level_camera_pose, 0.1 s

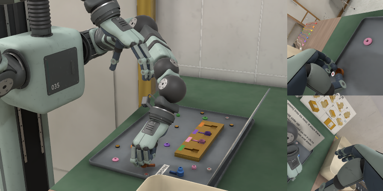R -30 271 845, 0 100 0, 84 0 -55, 81, tips 13 -10 103, 18 89 104, 3 90 105, -11 90 102. L -5 530 880, 0 100 0, 63 1 78, 5, tips 15 -26 91, 15 -50 92, 5 -37 57, -8 -34 51. Base. Camera 549, 0 36 93, 100 1 0
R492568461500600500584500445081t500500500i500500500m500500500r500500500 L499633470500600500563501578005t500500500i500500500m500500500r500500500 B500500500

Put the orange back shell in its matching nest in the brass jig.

L499632470500600500563501578000t501497498i501504498m500500499r500499498
